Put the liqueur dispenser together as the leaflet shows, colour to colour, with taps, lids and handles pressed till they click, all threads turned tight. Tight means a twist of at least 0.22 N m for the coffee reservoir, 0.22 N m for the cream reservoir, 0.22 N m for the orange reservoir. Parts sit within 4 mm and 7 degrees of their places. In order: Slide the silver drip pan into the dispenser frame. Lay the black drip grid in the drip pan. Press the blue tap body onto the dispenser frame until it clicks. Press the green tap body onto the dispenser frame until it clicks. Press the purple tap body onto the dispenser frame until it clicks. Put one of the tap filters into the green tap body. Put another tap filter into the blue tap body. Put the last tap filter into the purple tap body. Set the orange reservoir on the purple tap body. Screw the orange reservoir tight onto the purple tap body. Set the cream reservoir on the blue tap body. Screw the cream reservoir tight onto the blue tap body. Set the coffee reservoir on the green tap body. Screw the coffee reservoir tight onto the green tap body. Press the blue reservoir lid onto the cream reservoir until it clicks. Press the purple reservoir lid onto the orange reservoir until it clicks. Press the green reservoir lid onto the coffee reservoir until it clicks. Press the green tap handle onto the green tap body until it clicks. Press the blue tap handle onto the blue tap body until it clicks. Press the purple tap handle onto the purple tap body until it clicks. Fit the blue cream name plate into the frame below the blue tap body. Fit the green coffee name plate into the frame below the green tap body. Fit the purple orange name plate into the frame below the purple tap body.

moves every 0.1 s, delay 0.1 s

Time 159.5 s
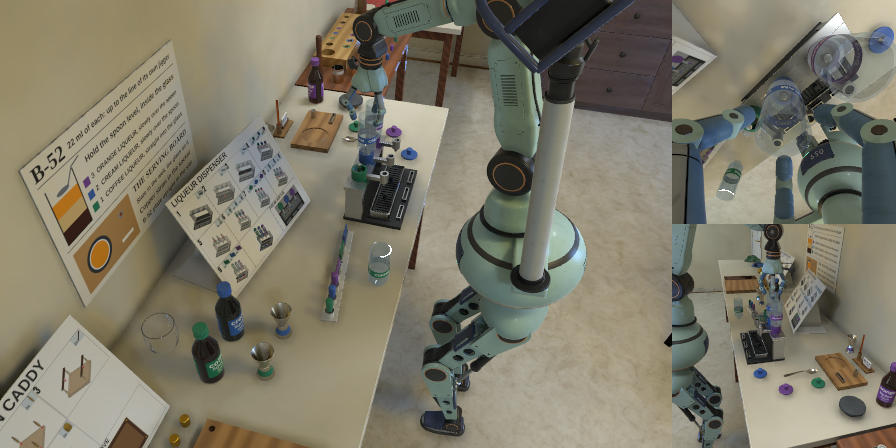C543 R522701585500600500599500511062t500462646i534520647m467519646e586608536

R500500500500444500500
R500500500500444500500
R500500500500444500500
R500500500500445500500
R500500500500444500500
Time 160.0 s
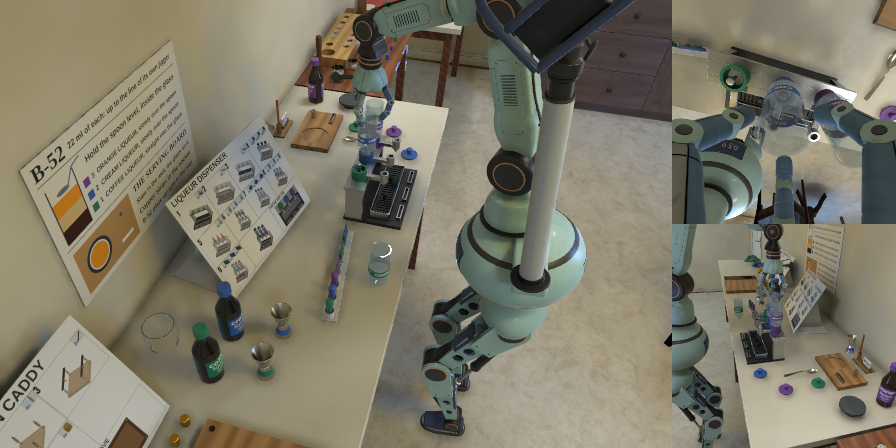C543 R522701585500600500541500591062t500462646i534520647m467519646e586608536

R500500500499445500500
R500500500499444500500
R500500500500445501500
R500500500500444501500
R500500500500445500500
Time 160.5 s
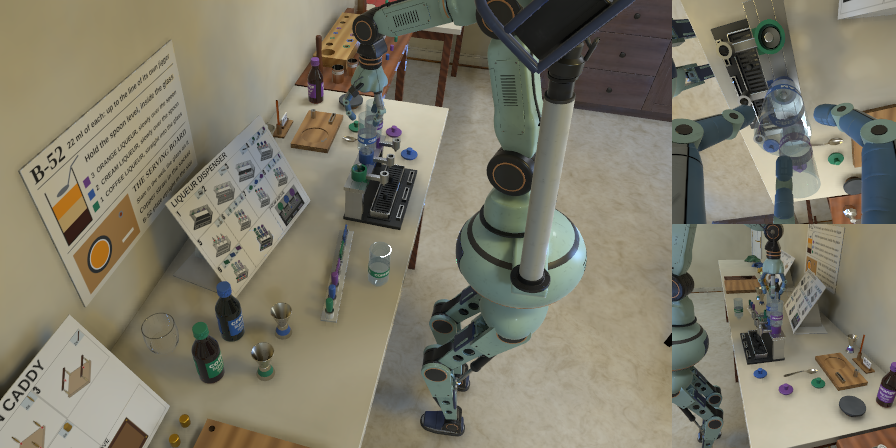C543 R522701585500600500441500581062t500462646i534520647m467519646e587608536

R500500500500445500500
R500500500500445500500
R500500500500445500500
R500500500500444500500
R500500500500445500500
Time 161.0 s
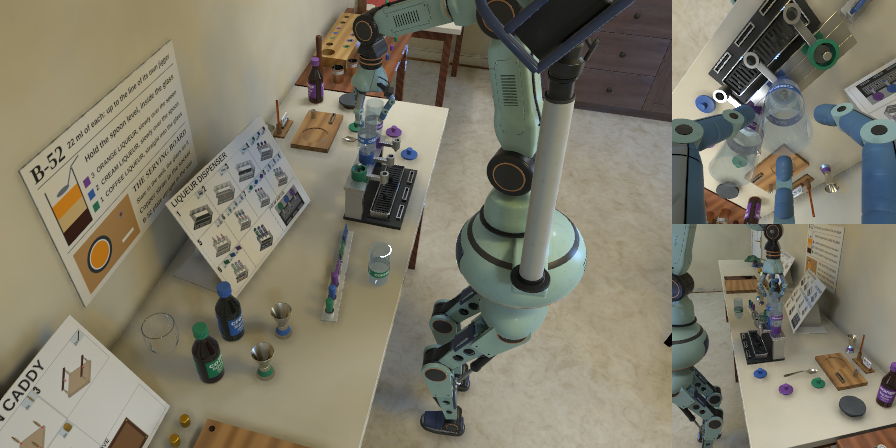C543 R522701585500600500400500490062t500462646i534520647m467519646e586608536

R500500500500444500500
R500500500500445500500
R500500500500445501500
R500500500500444501500
R500501500500445500500
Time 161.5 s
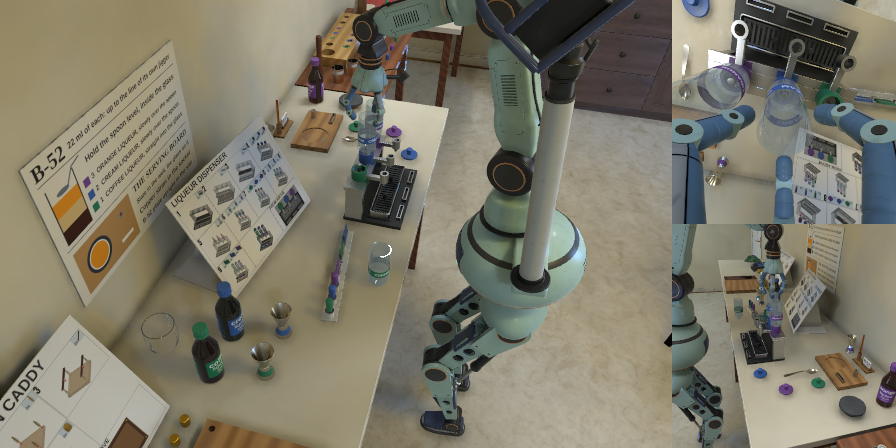C543 R522701585500600500458500409062t500462646i534520647m467519646e587608536

R500502500500445500500
R500504500500445500500
R500505500500453500500
R500505500500464500500
R500503500500480500500
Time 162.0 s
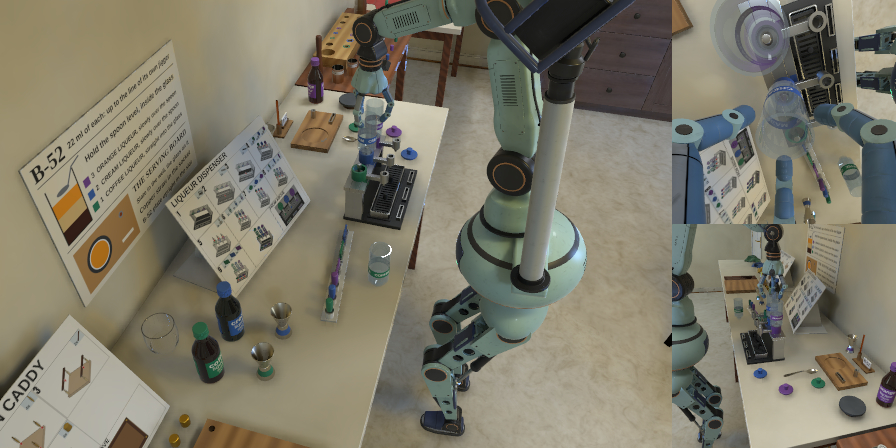C543 R522703585500600500552500415062t500462646i534520647m467519646e586609536

hold
hold
hold
Rt500504501i495497500m504498501
hold
Rt500504500m504497500
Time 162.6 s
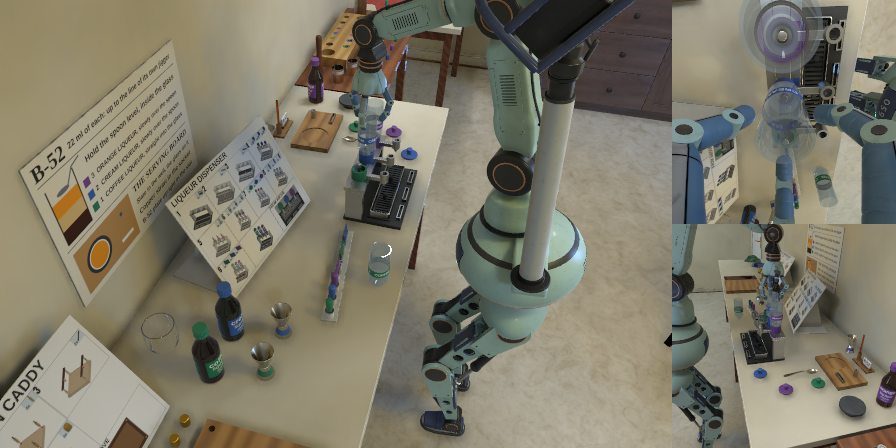C543 R522704585500600500567500425061t500462646i534519647m467519646e586609536

Rt500506500i495497500m505497500
Rt500506500i495497500m505497500
Ri499500500m501499500
Rt500502499i496497498m505497498
Rt500505498i491495497m509495497
Rt500509496i487492495m513492495
Rt500509497
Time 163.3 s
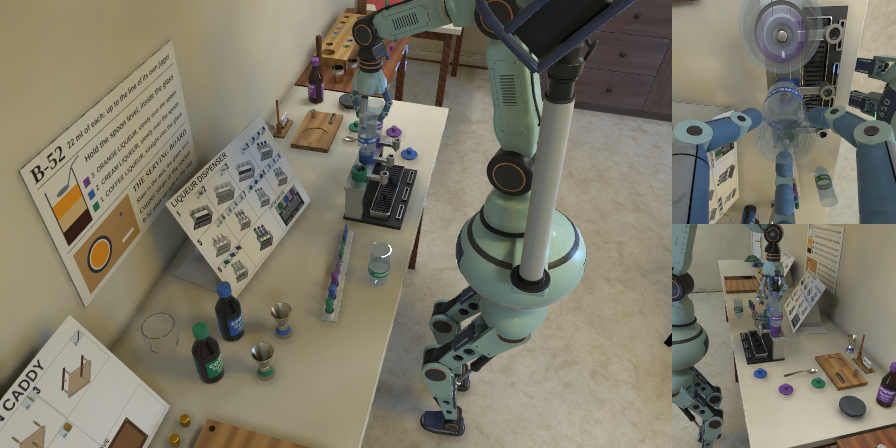C543 R522704585500600500566500425050t500468647i529517647m471517647e586609536

R500500500500507500500i488493496
R500500500500520500500m512493496
R500500500500535500500
R500500500500547500500
R500500500500553500500
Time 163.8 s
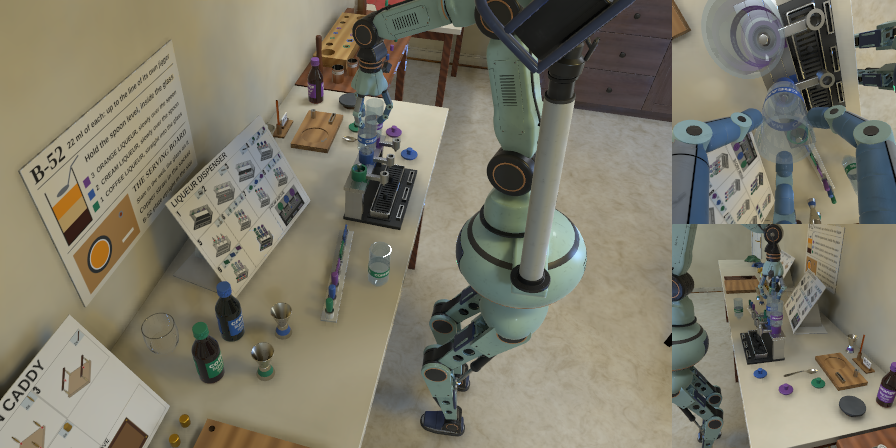C543 R522704585500600500533500406049t500469646i529516647m472517647e586609536

R500500500500555500500
R500500500500556500500
R500500500500556499500
R499500500500556499500
R499500500500556500500
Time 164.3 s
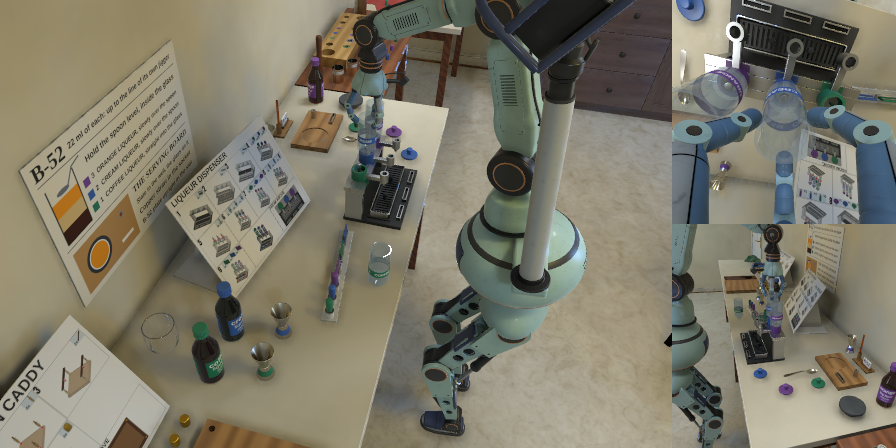C543 R522704585500600500437500423049t500469646i529516647m472517647e586609536

R500500500500555500500
R500500501500556500500i487495496m510493496
R499500501500555500500
R500500500500556500500
R500500500500556499500
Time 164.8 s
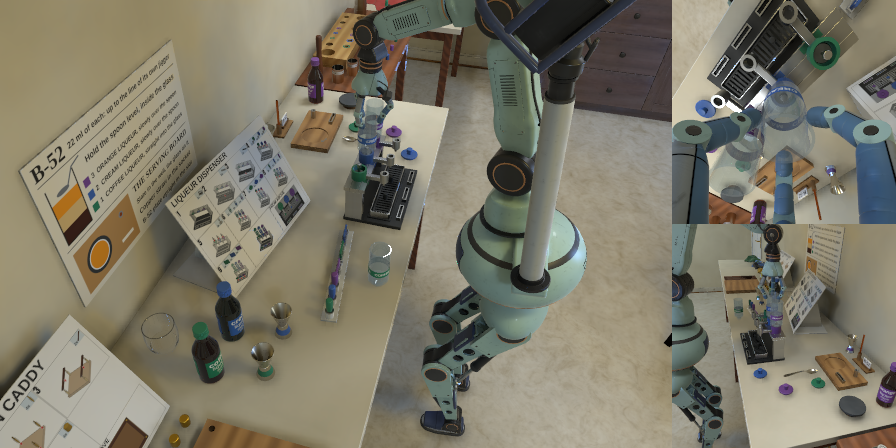C543 R522704585500600500401500516049t500468647i529516647m473516646e586609536

R499500501500555499500
R499500501500555500500
R500500501500556500500
R500500501500555500500
R500500501500555500500
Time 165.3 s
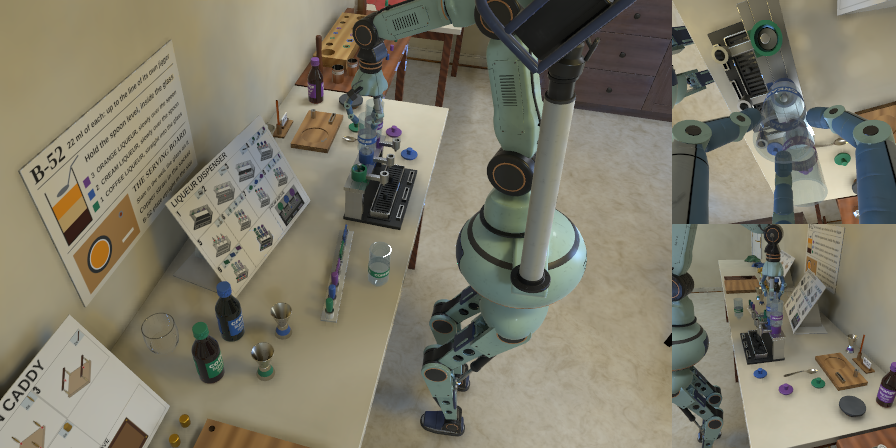C543 R522704585500600500464500593049t500468647i528516646m472515646e586609536

R500500500501555500500
R500500500500556499500
R500500501500555499500
R500500501500555500500
R500500500500555500500
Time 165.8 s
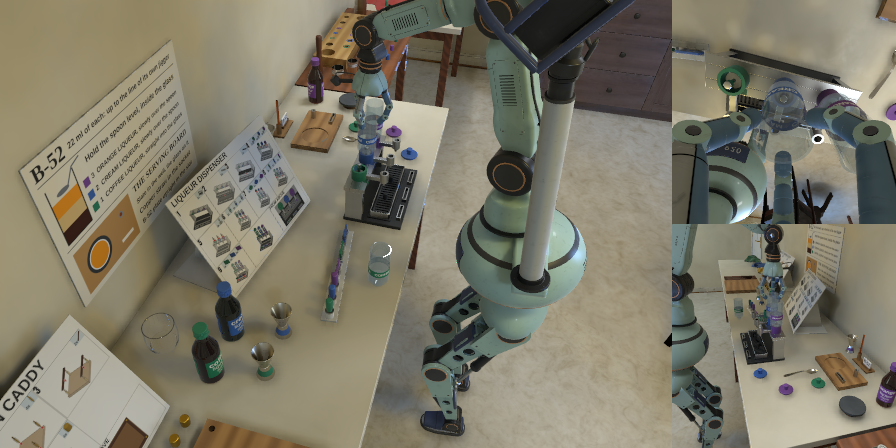C543 R522704585500600500562500578049t500468647i528516646m471515646e585609537

R500500500500555500500
R500500500500557499500
R500500500500556499500i489495497m512495496
R500500500500551499500
R500500500500542500500
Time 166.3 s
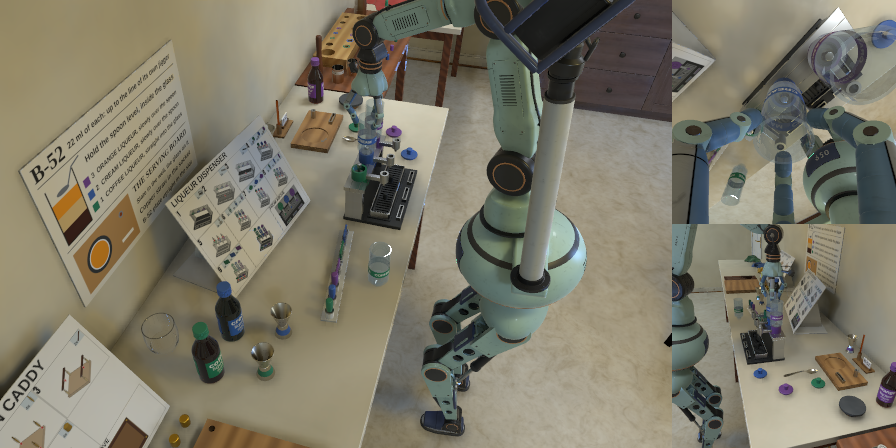C543 R522704585500600500599500487049t500468646i528516646m471516646e586609536

R500500500500527500500
R500500500500513500500
hold
hold
R500499500t500507498i491495497m509495497
R500498500500499500500t500502499i497498499m503498499
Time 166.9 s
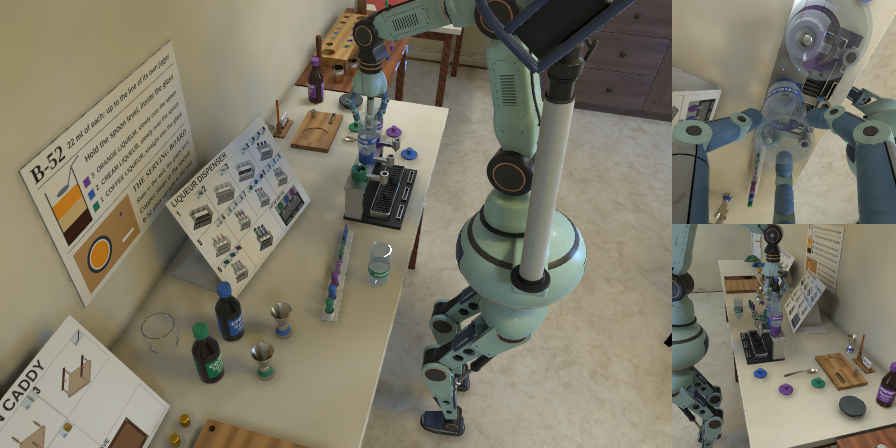C543 R522704585500600500589500454049t500468646i528516647m472516646e586609536

R500497500500497500500t500499500i501501500m499501500
R500496500500493500500t500497500i503502500m497502500
R500496501500485500500t500495500i504502500m496503500
R500496500500476500500t500494500i505502500m495503500
R500497500500462500500i503501500m497502500
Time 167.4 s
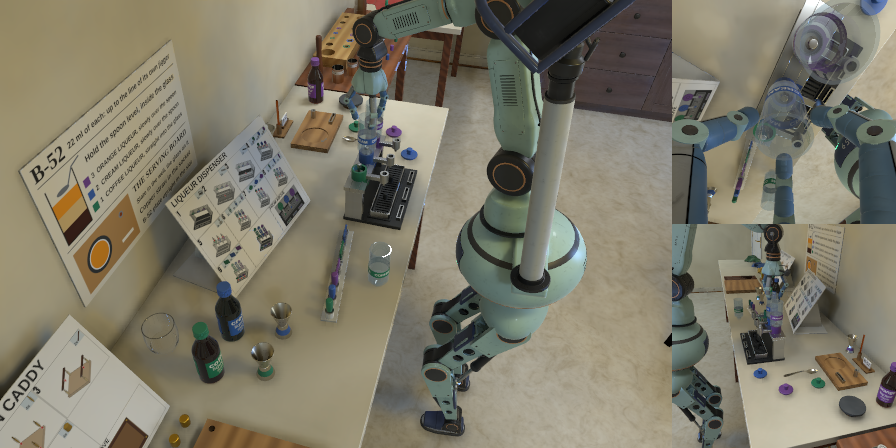C543 R522703585500600500595500470057t500464647i531519647m468519647e586609536

R500497500500450500500
R500499500500446500500
R500500500500444501500
R500500500499445501500
R501500500500445500500
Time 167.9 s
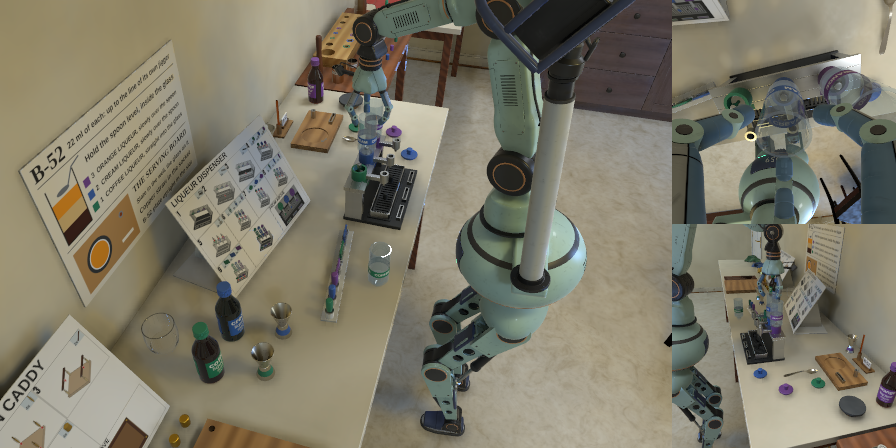C543 R521702585500600500580500560062t500461647i534519647m466520647e586608536

R500500500500445500500
R500500500500445500500
R500500500500445500500
R500500500500444500500
R500500500500445500500
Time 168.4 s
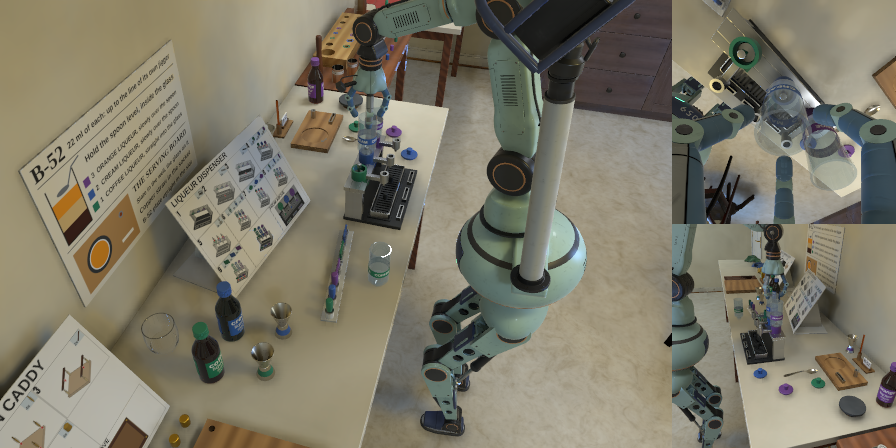C543 R522702585500600500489500599062t500461647i534519647m466520647e586608536

R500500500499445500500
R500500500499444500500
R500500501500445501500
R500500500500445501500
R500500500500445500500
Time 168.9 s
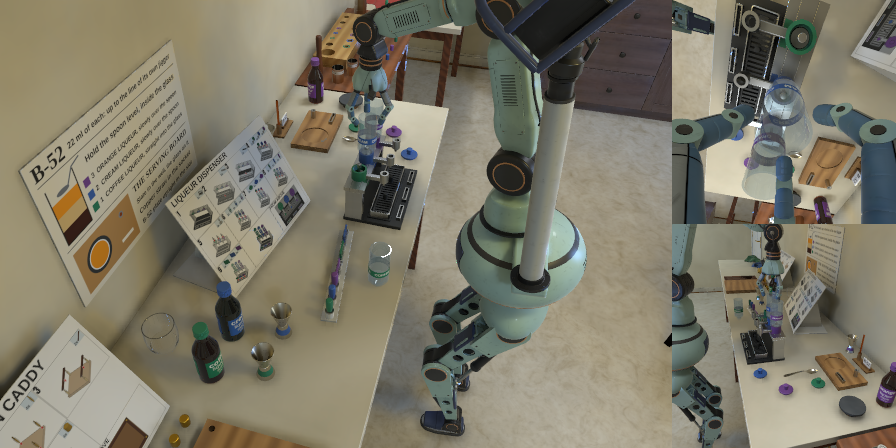C543 R522702585499600500409499541062t500461647i534519647m466520647e586608536

R500500500500444500500
R500500500500444500500
R500500500500444500500
R500500500500444500500
R500500500500445500500
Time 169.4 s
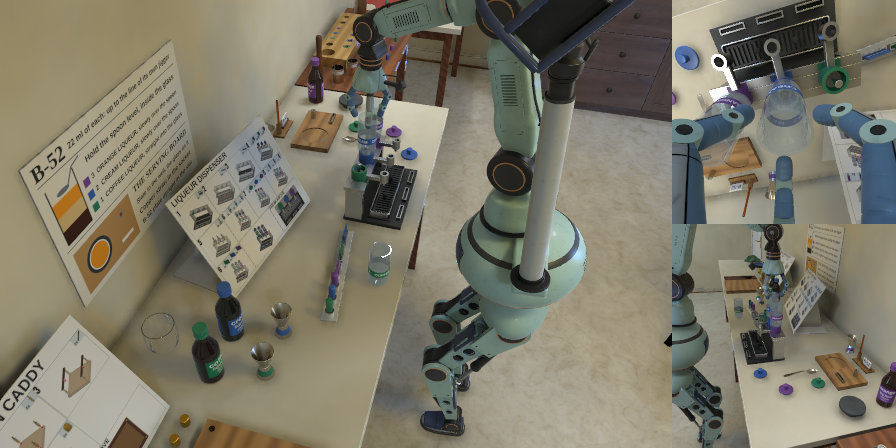C543 R522702585500600500419500442062t500461647i534519647m466520647e586608536

R500500500500445500500
R500500500500443501500
R500500500500445501500
R500502500500444500500
R500504500500446500500
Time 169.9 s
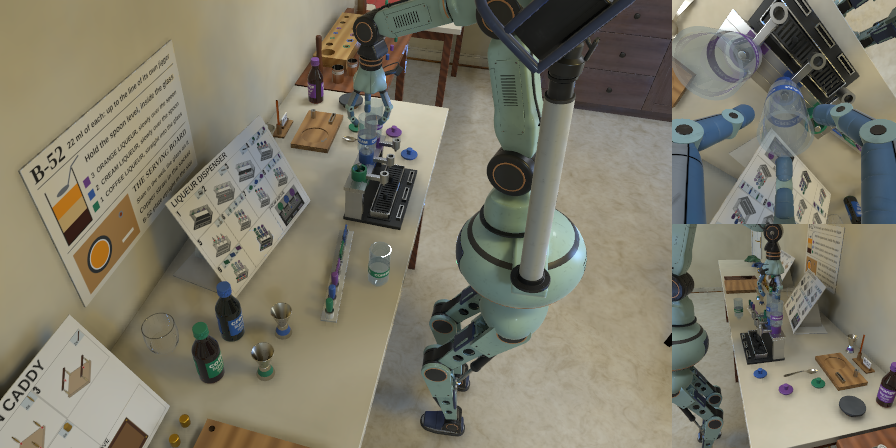C543 R522702585500600500509500400062t500461647i534519647m466520647e586608536

R500505500500453500500
R500505500500465500500
R500503500500480500500
hold
hold
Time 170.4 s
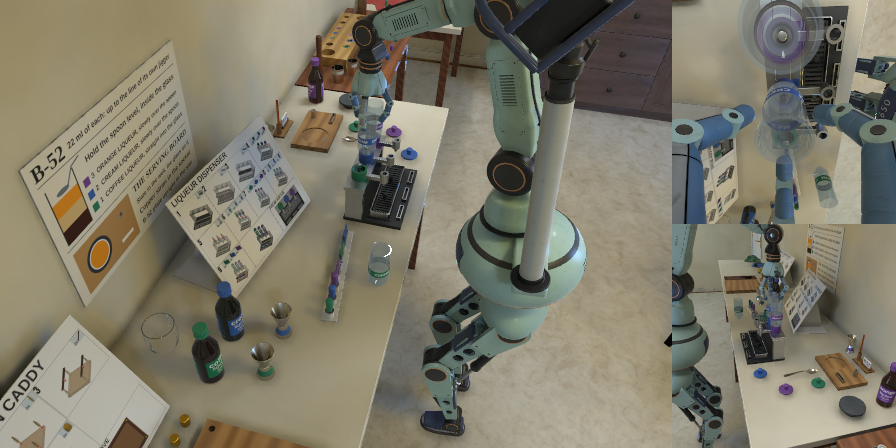C543 R522704585500600500567500426062t500461647i534519647m466520647e585609536

hold
Rt500505500i495497500m504497500
hold
Rt500505500m504497500
Rt500505500i495497500m505497500
Rt500505500i495497500
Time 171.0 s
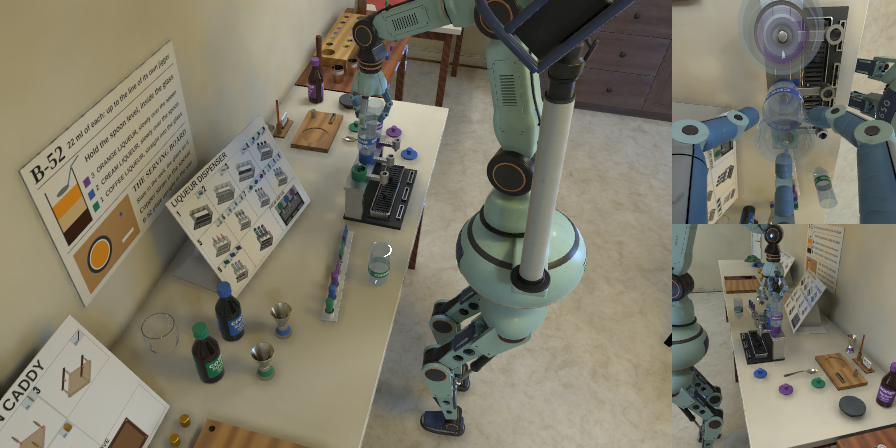C543 R522704585500600500567500426053t500466647i530517647m469517647e586609536

Rt500505500i499500500m501500500
Rt500502499i496498498m504498498
Rt500505498i491495497m509495497
Rt500508497i487492495m513492495
Ri487493496
R500500500500507500500m512493496
R500500500500520500500
R500500500500535500500
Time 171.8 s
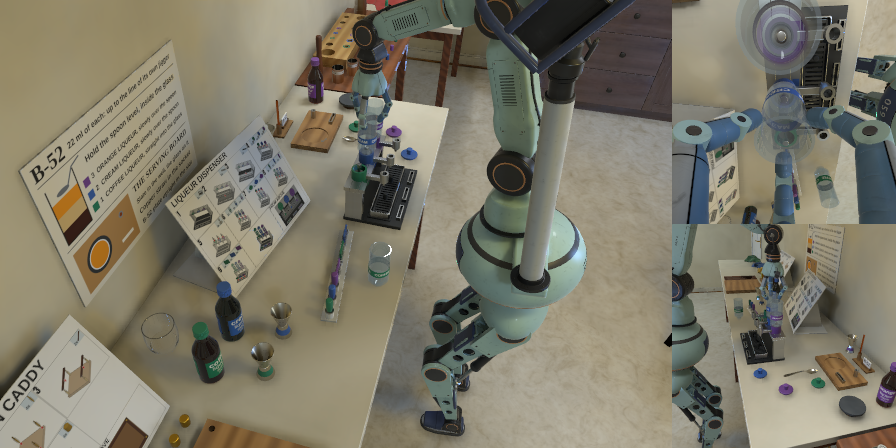C543 R522704585500600500564500423049t500469646i528515647m471516646e586609536

R500500500500547500500
R499500500500554500500
R499500500500556500500
R499500500500556500500
R499500500500556500500
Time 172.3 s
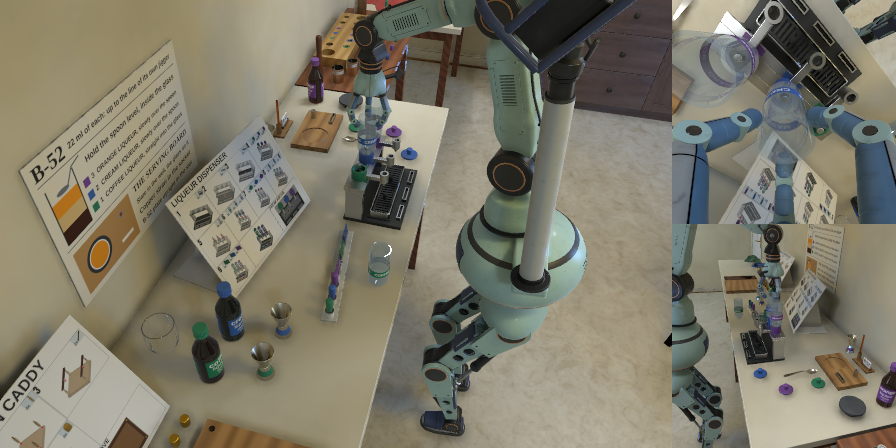C543 R522704585500600500484500401049t500469646i529515647m472517646e586609536

R499500500500556499500
R499500501500556499500
R499500501500555500500i487496496
R499500501500556500500
R499500501500556500500
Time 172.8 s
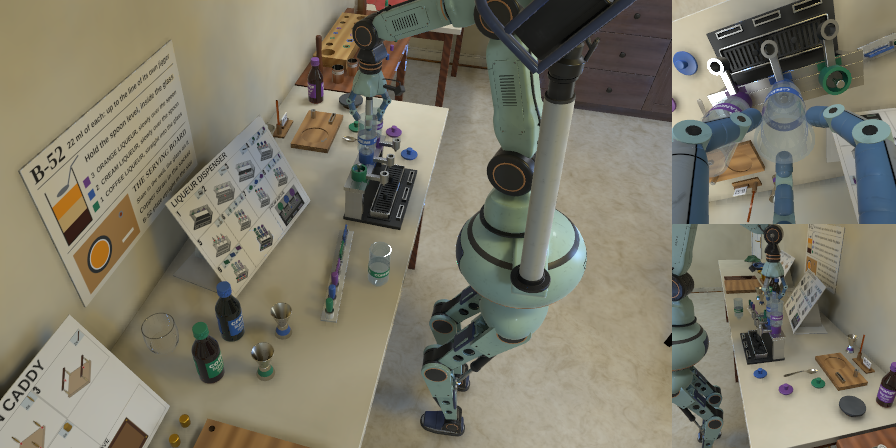C543 R522705585500600500407500464049t500468646i529515647m472516646e585609536

R499500501500556500500
R500500501501556500500t500509497i486496495m510494497
R500500501500557499500
R500500501500555500500
R500500501500556500500
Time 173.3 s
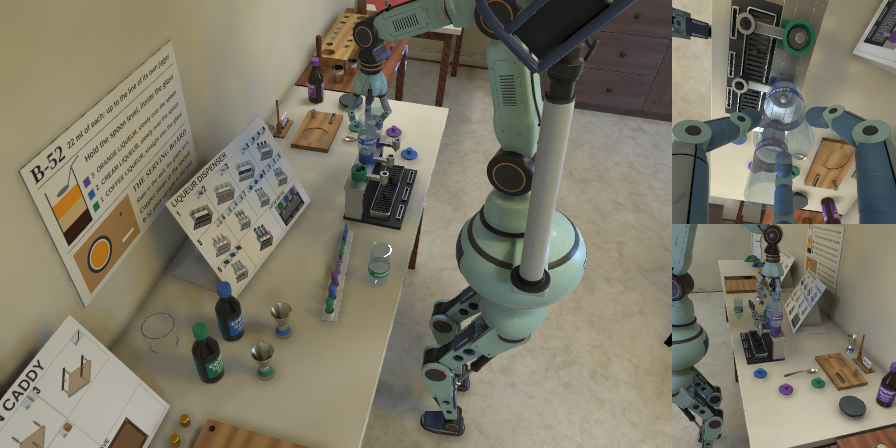C543 R522705585500600500422500563049t500468646i528515646m472516646e585609536

R500500501500555500500
R500500501500555499500
R500500501500556499500
R500500501500555500500
R501500501500556500500
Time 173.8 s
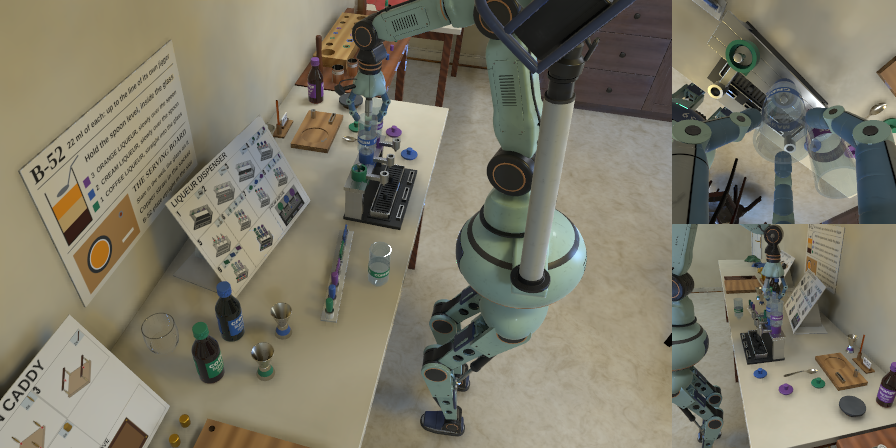C543 R521705585500600500515500599049t500468646i528515646m471516646e585609537

R501500501500556500500
R500500500500556499500
R500500500500556499500i488495496
R500500500501556500500
R501500500501556500500
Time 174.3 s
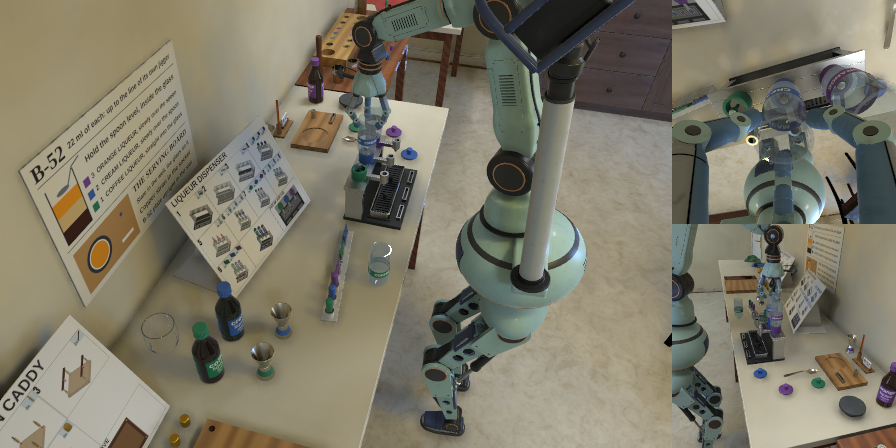C543 R521705585500600500593500538049t500468646i527516646m471516647e585609537

R501500500500551500500
R500500500500542500500
R500500500500529499500
R500500500500513500500m512495496
hold
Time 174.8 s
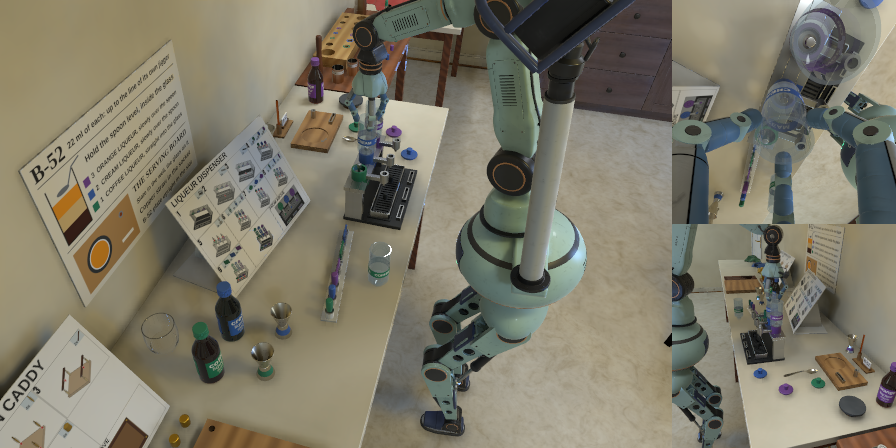C543 R522705585500600500590500457049t500468646i527516646m471516647e585609537

hold
R500499500t500506498i491496497m509496497
Rt500502499i497499499m503499499
R500497500500497500500t500499500i501500500m499501500
R500496500500493500500t500497500i503501500m497501500
R500496500500485500500t500495500i504502500m496502500
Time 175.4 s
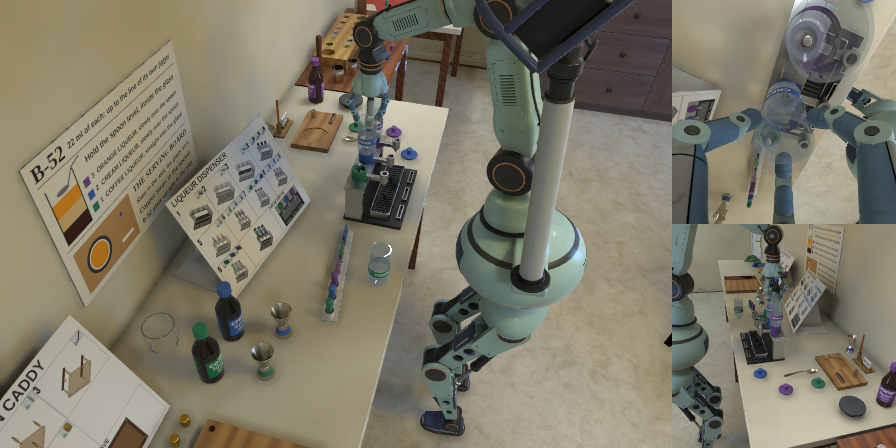C543 R522705585500600500590500456051t500468646i529517646m470517647e586609536

R500496500500476500500t500494500i505503500m496503500
R500497500500463500500m498502500
R500497500500451500500
R500498500500446500500
R500500500500444500500
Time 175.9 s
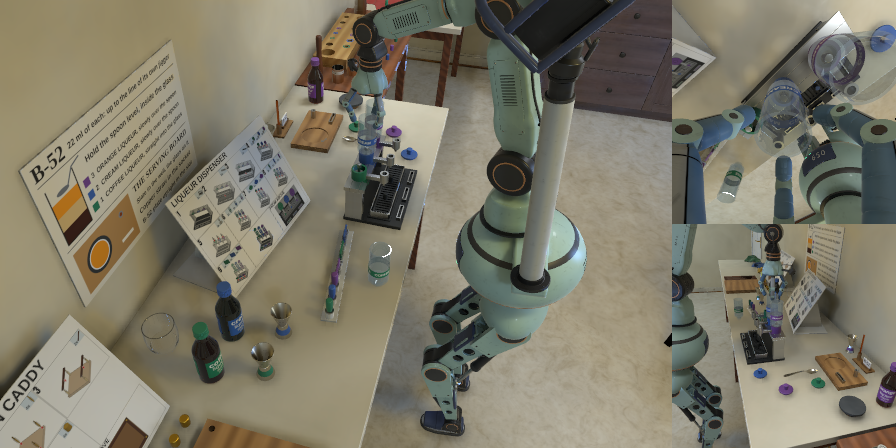C543 R522703585500600500599500510062t500461646i534519646m466519647e586609536

R500500500500445501500
R500500500500445501500
R500500500500446500500
R500500500500446500500
R500500500499446500500
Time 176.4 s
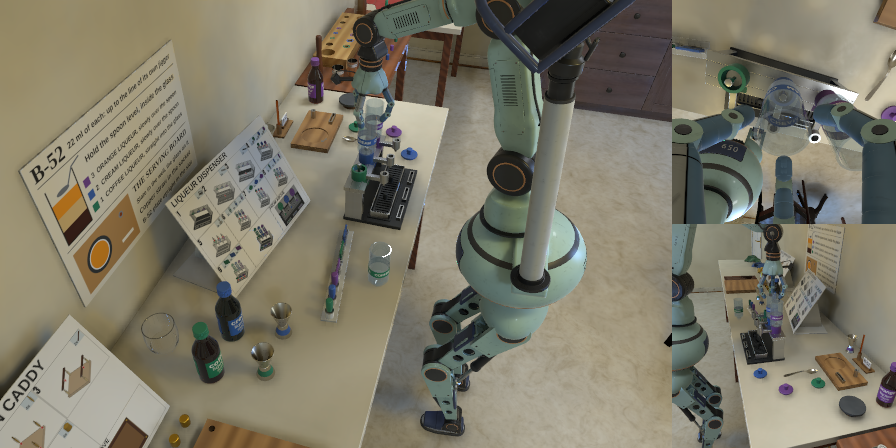C543 R522703585500600500541500591062t500461646i534519646m466519647e586608536

R500500500500445500500
R500500500500445500500
R500500500500445500500
R500500500500444500500
R500500500500445500500
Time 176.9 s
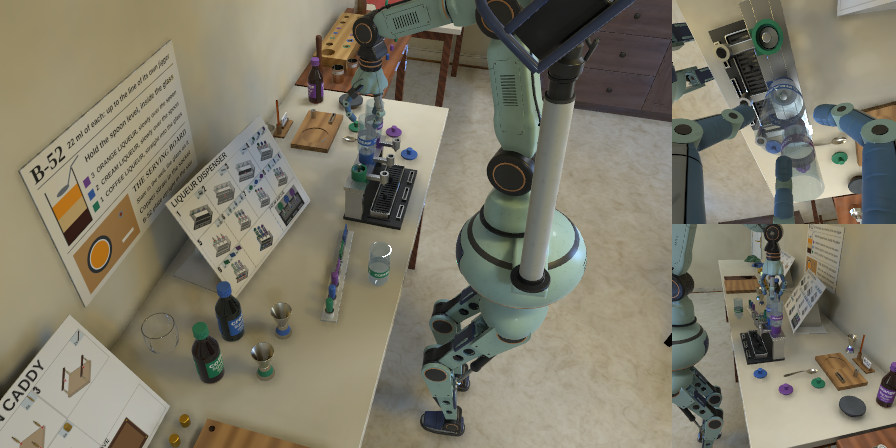C543 R522703585500600500444500583062t500461646i534519646m466519647e586608536

R500500500499444500500
R500500500499445500500
R500500500500445501500
R500500500500445501500
R500500500500445500500
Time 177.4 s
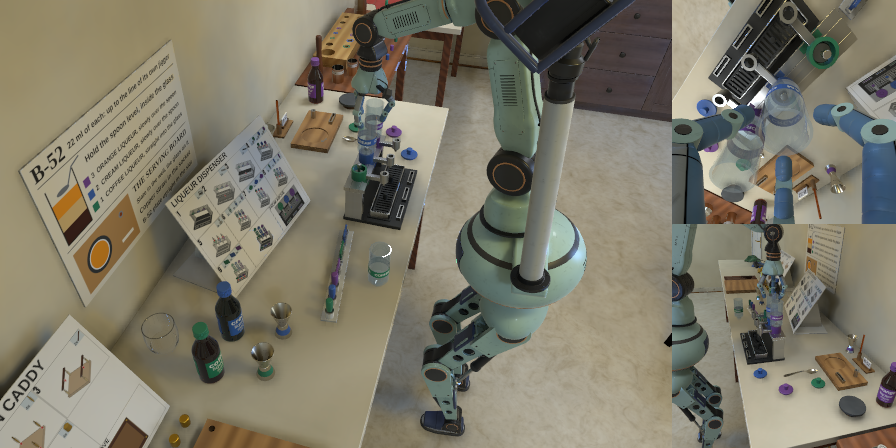C543 R522703585500600500400500495062t500461646i534519646m466519647e586608536

R500500500500446500500
R500502500500445500500
R500504500500447500500
R500505500500454500500
R500505500500464500500
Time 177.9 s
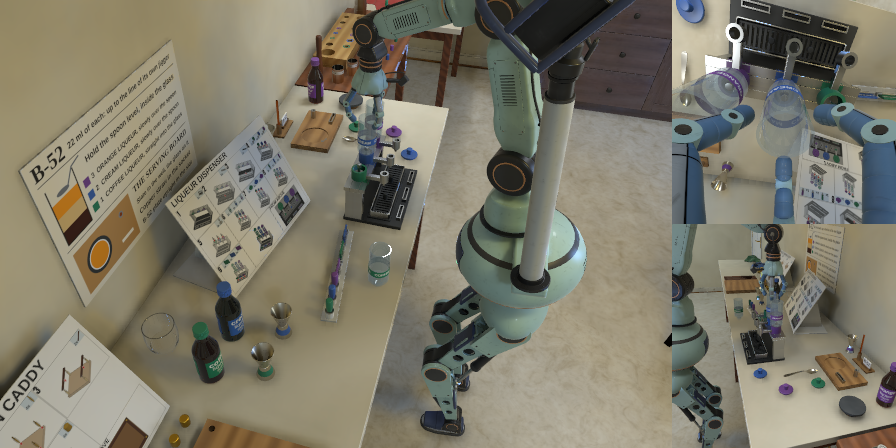C543 R522704585500600500452500412062t500461646i534519646m466519647e586609536

R500504500500480500500
hold
R500500500
R500500500500500500500
hold
R500500500t500504500i496498500m504498500
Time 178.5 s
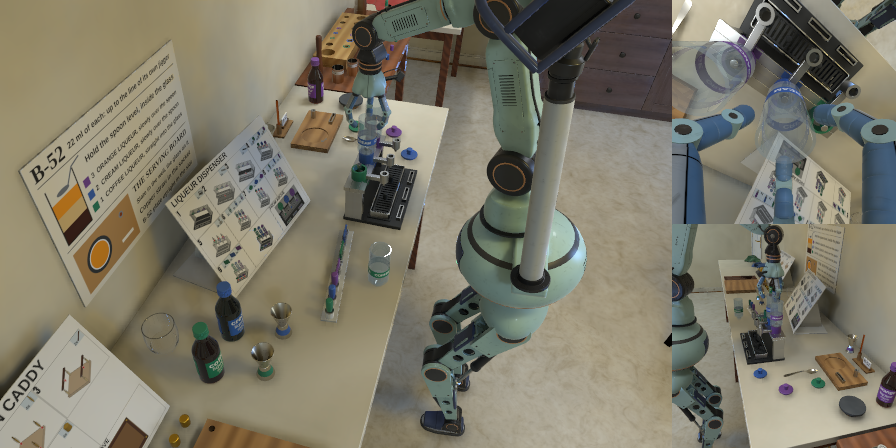C543 R522705585500600500484500401062t500461646i534520646m466519647e585609537

hold
Rm504498500
Rt500504500i496498500m504498500
Rt500504500i496498500m504498500
Ri496498500m504498500
